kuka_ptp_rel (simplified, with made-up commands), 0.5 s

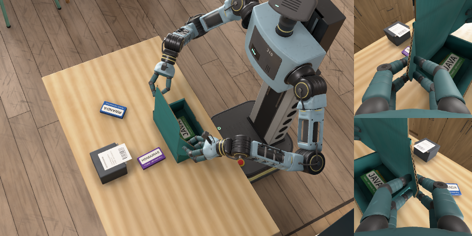R joints 31 30 -25 117 47 -69 84, 559 -79 150, 63 56 -55, 71 -69 11, 0, tips 19 -8 130, 19 6 131, -19 7 132, -19 -6 131. L joints 23 50 -13 116 70 -60 73, 557 200 151, 64 -55 -55, -70 -71 -11, 0, tips 19 7 131, 19 -7 130, -19 -8 131, -19 6 130. Torso joints 616. Base. Camera 947 763 1567, -25 -43 -87, -89 45 4

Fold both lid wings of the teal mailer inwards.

R: PTP_REL {A1 -10.35, A2 -8.72, A3 -5.80, A4 8.11, A5 -33.73, A6 0.06, A7 21.57}
L: PTP_REL {A1 -11.85, A2 -9.47, A3 -0.19, A4 12.99, A5 -34.96, A6 0.40, A7 27.89}
